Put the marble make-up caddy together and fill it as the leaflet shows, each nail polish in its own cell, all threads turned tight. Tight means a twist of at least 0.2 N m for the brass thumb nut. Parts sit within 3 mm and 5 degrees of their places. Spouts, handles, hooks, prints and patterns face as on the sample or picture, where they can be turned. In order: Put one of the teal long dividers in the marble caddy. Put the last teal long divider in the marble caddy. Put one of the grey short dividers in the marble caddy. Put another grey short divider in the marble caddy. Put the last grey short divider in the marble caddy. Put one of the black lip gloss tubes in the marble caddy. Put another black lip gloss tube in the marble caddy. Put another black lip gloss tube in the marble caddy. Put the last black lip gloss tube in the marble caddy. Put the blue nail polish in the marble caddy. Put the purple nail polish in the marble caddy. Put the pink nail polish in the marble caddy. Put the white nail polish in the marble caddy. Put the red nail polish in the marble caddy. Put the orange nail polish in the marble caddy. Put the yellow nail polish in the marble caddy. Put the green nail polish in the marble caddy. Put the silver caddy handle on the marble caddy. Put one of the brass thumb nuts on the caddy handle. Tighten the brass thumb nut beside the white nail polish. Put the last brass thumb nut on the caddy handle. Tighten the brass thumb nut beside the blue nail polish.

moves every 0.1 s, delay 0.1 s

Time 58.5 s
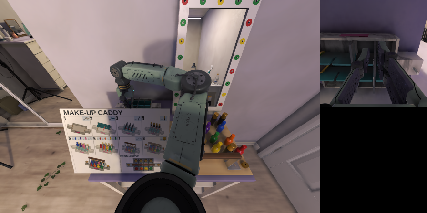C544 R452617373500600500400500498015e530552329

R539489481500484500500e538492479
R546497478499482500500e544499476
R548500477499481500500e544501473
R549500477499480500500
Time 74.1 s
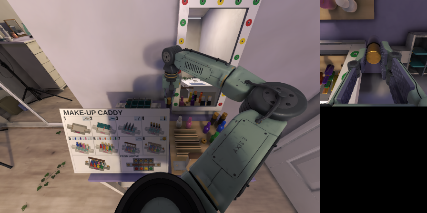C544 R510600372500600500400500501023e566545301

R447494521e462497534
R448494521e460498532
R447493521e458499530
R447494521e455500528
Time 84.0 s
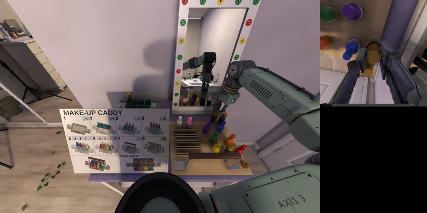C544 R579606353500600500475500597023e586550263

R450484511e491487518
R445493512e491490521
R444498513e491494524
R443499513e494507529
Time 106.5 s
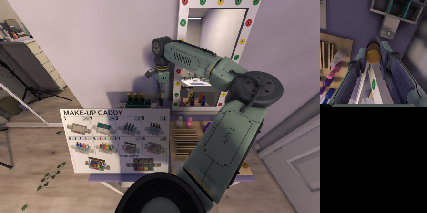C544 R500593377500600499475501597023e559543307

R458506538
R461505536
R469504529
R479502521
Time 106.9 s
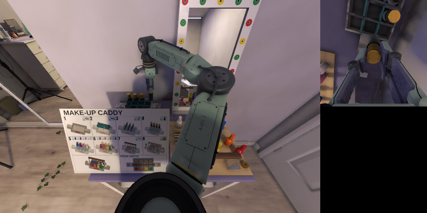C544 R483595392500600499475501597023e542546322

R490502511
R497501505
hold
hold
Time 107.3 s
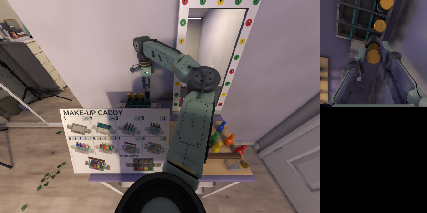C544 R479596396500600500475500597023e534548326

hold
R501505500
R501511500499500499500e500502501
R501521500e501506502
R500526500e503509502
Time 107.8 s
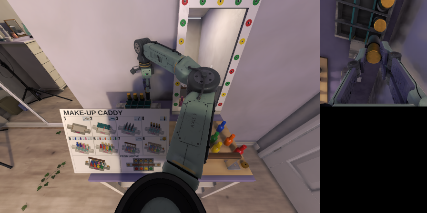C544 R479599396501600499475501597023e534548326

R500527500e505513502
R500524500e504509501
R500517500e503507501
R500510500
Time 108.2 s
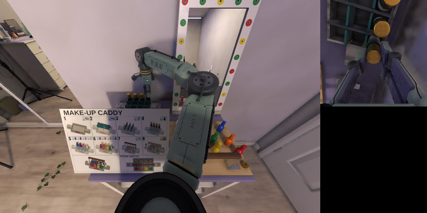C544 R479610396501600499475501597023e535552327

R500504500
hold
hold
R500500500500500500510
hold
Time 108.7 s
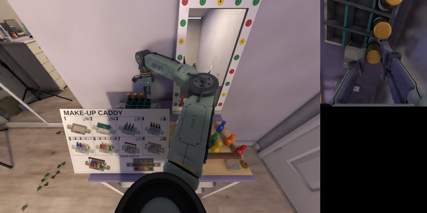C544 R479611396501600499475501597023e536554327

hold
hold
hold
hold
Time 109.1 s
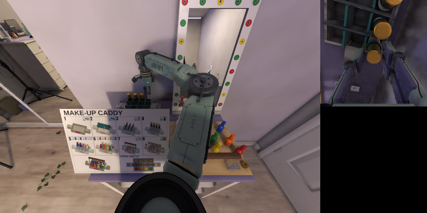C544 R479611396501600499475501597033e536554327

R500494500500500500493
R501486500
R502473498
R506463494500499500500
R517461485500497500500e513478485
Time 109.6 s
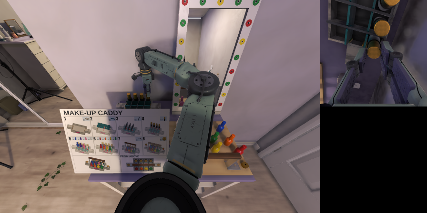C544 R479606396501600499475501597026e536552327

R528467477500496500500
R537480470500494500500
R542493466499493500500
R544503464499493500500e544498466
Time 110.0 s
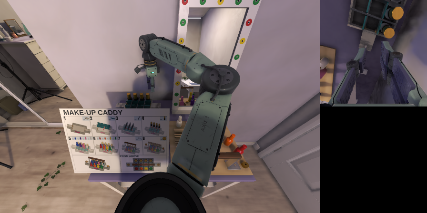C544 R489592388501600500469500595026e545544318

R545506464499493500500e543499463
R544506465499493500500e539502462
R545506467499493501500e536506462
R548506469499493501500e534508460
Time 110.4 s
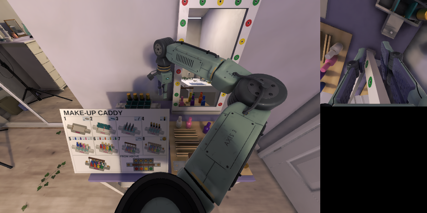C544 R507594373501600500460500592026e563544304

R550506470499493500500e532508458
R549506473499493500500e527509460
R549507475499493500500e524511461
R551506477500493500500e521512461
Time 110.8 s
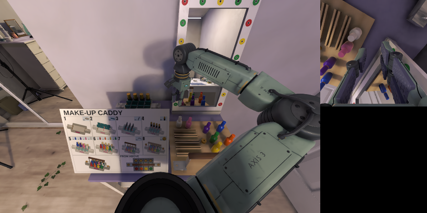C544 R527596361500600500451500587026e576547287

R552505478500493500500e518511462
R553505480499494500500e515511465
R553505483499494500500e512511468
R554506484500493499500e510511470
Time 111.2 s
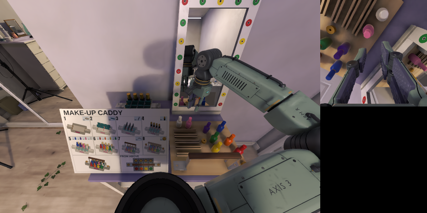C544 R548598352500600500443500582026e584552271

R553505484500493499500e508510472
R555505483500493499500e507510473
R552506483500494500500e505509476
R549507484500494500500e504509479
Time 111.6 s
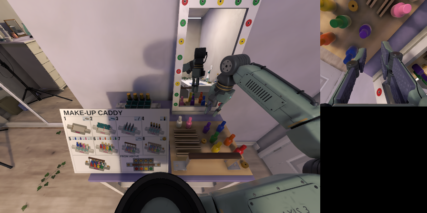C544 R570600346500600500435500576026e588557259

R543508487500495500500e503509484
R527511492500497499500e502507491
R512513496500498499500
R502508499
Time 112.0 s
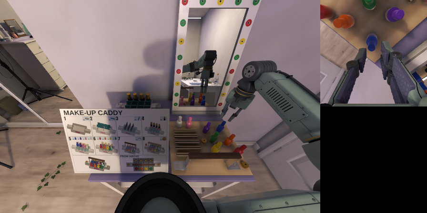C544 R587604341499600500430499572026e589560252

hold
hold
R500505501
R500510501
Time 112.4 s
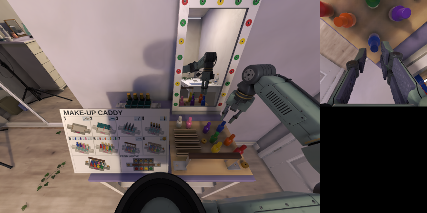C544 R588606340500600500429500571026e590561251

R500517500
R500520500
R501520500
R500514500
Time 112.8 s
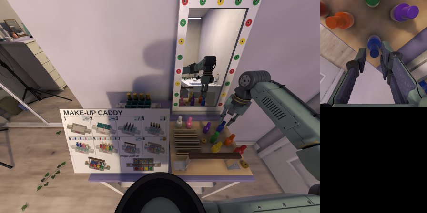C544 R588613341500600500429500571026e590565251

hold
R500502500
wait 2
R500500500500500500485
hold
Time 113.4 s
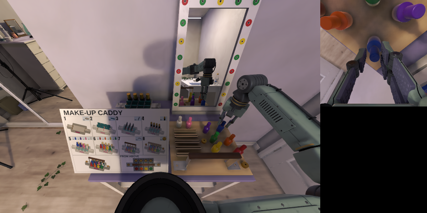C544 R588616341500600500429500571026e591567251

hold
hold
hold
hold
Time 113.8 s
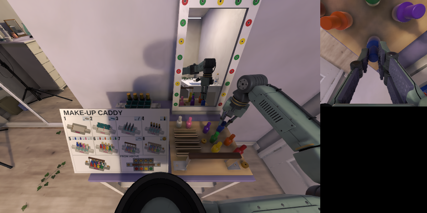C544 R588616341500600500429500571016e591567251

R499496500500500500494
R499490500
R498478501e498486502
R496465501500499500500e497480504
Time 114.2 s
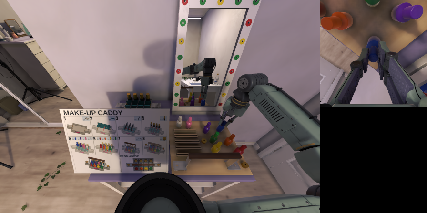C544 R588614340500600500429500571016e590566251

R487457504500498500500e495475508
R475457508500496500500
R461465512499494500500
R452478515499492500500
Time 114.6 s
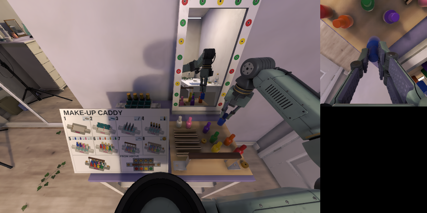C544 R582598342500600500427500569016e589557254

R446489518500491500500e494490527
R444496519500491500500e493491528
R444499518500491501500e492493530
R444500518500491501500e491495531
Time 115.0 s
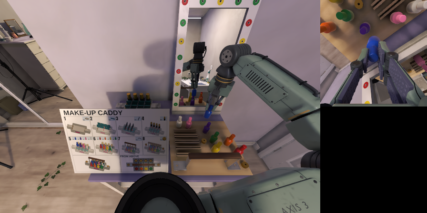C544 R562592349501600500420501560016e586552265

R444499518500491501500e488495535
R445499518500492500500e486495536
R444499518500492501500e484495537
R443499519500491501500e481495539
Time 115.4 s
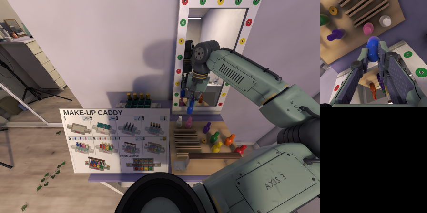C544 R539592356501600499413501550016e581550279

R444499518501491500500e478495539
R446499518501491500500e476496538
R444499518501491500500e472496539
R445500519500491501500e469496538
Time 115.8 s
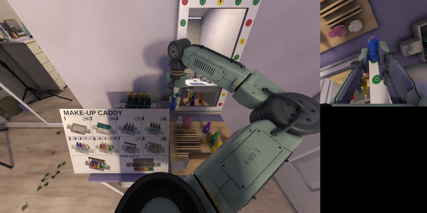C544 R516592363501600500408501538016e572548295

R444500519500491501500
R444499518500491501500
R445499517501491500500
R445499518501491500500e460498531
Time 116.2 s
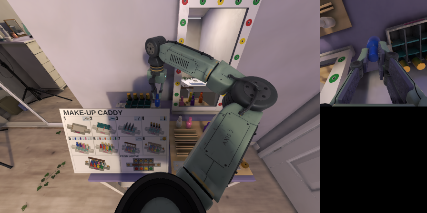C544 R493591370500600499403500526016e558547310

R445499518501492500500e457497529
R444499518501491501500e453498528
R444499518501491501500e452501525
R444499518500491501500e449503523
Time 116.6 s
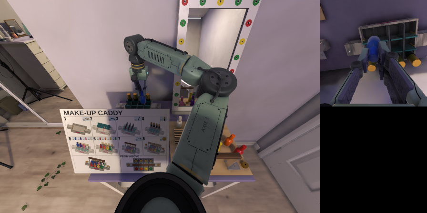C544 R471591377500600499401500514016e540547323

R449503517501492500500e452504519
R456512515501493500500e458507515
R469517510501495500500
R485518506
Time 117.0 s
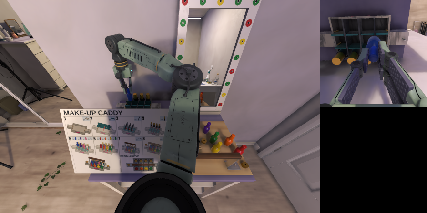C544 R449593384500600499400500503016e520548331

R495513502
R500507500
R501501500
hold
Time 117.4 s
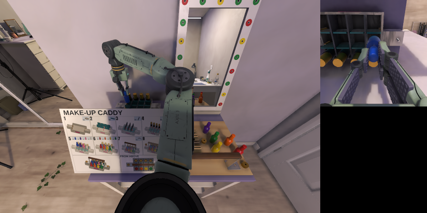C544 R445598385500600500400500501016e517551332

hold
R500500500e500494498
Re499484495
Re498477492
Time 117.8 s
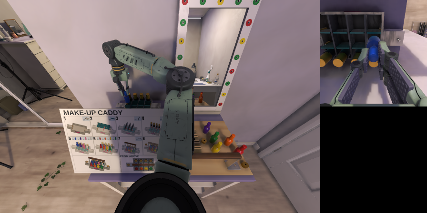C544 R445598386500600500400500501016e517550332

Re497476491
Re496478491
hold
hold
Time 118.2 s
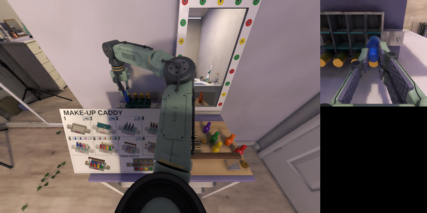C544 R445598385500600500400500501016e516541329

hold
R500506500500500499500
R500512500500500498500
R499521500e503521508
R500527501e506531511
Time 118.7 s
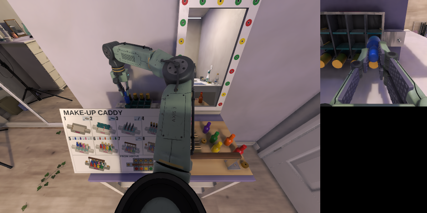C544 R445601386501600500400501501016e515541329

R500529501e506528509
R500525500
R500517499
R500510500
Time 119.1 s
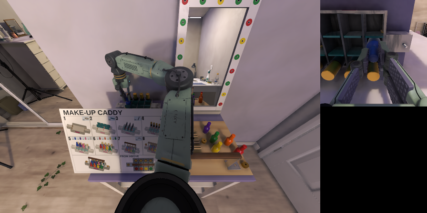C544 R445611386502600500400502501016e517551332

R501505501
hold
R500500500
hold
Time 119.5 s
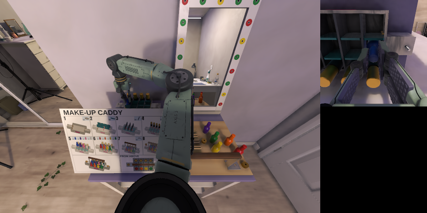C544 R445614386502600500400502501016e517553333

R500500500500500500510
hold
hold
hold
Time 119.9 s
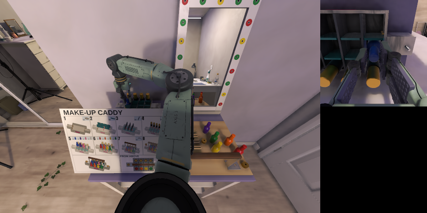C544 R445614386502600500400502501026e517553333

R500499500
R500494500
R500486499
R502472498
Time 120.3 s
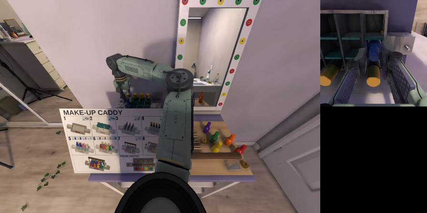C544 R445613386502600500400502501026e517552333

R508463497e504481493
R523465491e520479488
R539476485e537483484
R550490480
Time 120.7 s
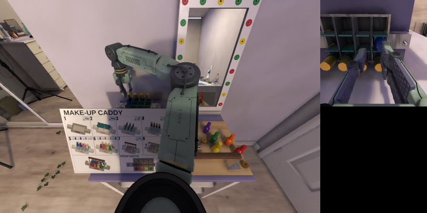C544 R451600383502600500400502501026e520546330

R552499479e552507482
R553504479499500500500
R554505479
R554505478
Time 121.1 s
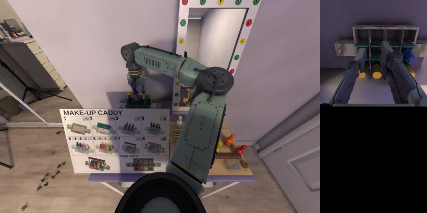C544 R472599375501600501400501501026e541547322

R554505478499500500500e545505468
R555505479e543503464
R554504479e539503463
R554504479499500500500e537505461
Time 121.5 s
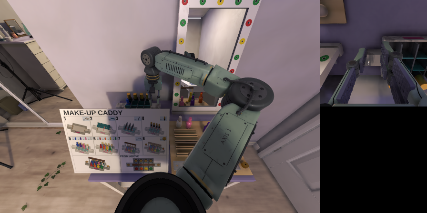C544 R494601366501600500400501501026e560548309

R553504479e533507461
R553504479e531508459
R553504479e527505457
R553504479e523500455
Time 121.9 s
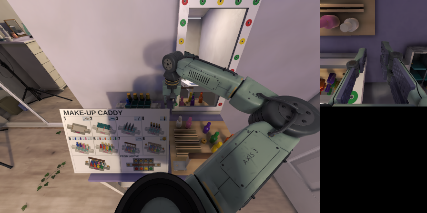C544 R516602358501600500400501501026e574551293

R553504479500500500500e520501455
R552504479e518506457
R554504479e516509457
R554504479499500500500e513509459
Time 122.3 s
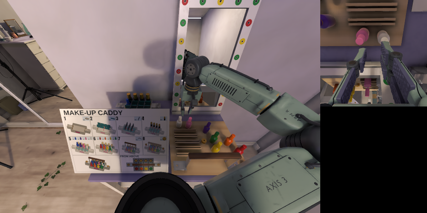C544 R538604349500600501400500500026e583552274

R552504480e510509462
R550504480e508509464
R544503483e505506470
R532502487
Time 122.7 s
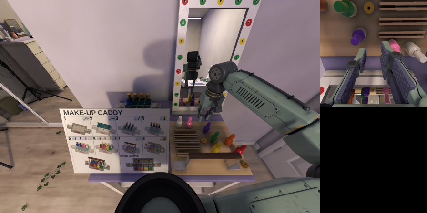C544 R559605341500600500400500500026e588556258

R520502492
R509501497
R503500499500500500500
hold
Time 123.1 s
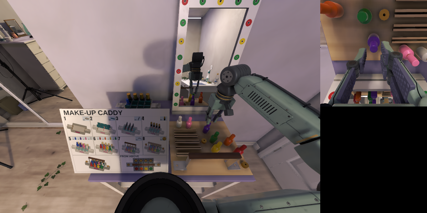C544 R566606339500600500400500500026e589558252

R500500500
R500501501
R500505501
R500510500
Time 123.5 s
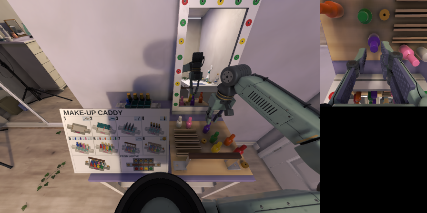C544 R567606339500600500400500500026e589558252

R500516500
R500520500
R500518500
R499514500e501504498
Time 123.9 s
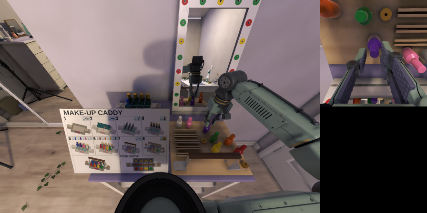C544 R567613339500600500400500500026e590562252

R500507500
hold
hold
hold
R500500500501500500485
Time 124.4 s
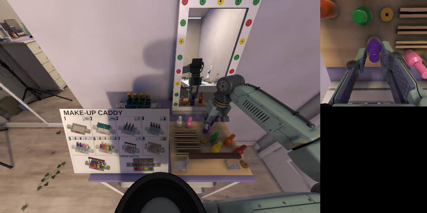C544 R567616339500600500400500500026e590563252

hold
hold
hold
hold
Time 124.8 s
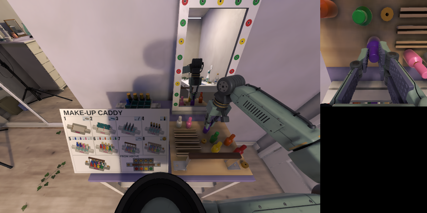C544 R567616339500600501400500500016e590563251

hold
R500496500500500500495
R500491500
R498480500
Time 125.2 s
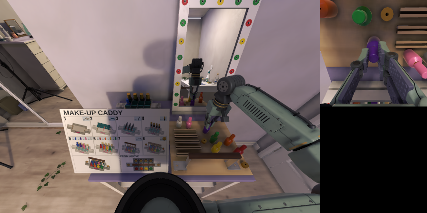C544 R567615338500600501400500500016e590563251

R496467501499500500500
R488458505e494476511
R478456510e492472518
R466464515e491476526
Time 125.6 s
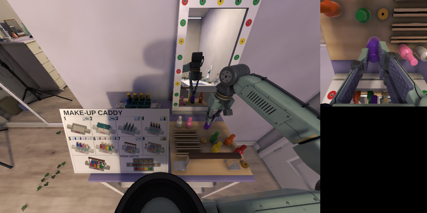C544 R565604339500600500400500500016e589557253

R457477518e490481532
R451488521e489486536
R449495523e488489538
R449498523e486491539
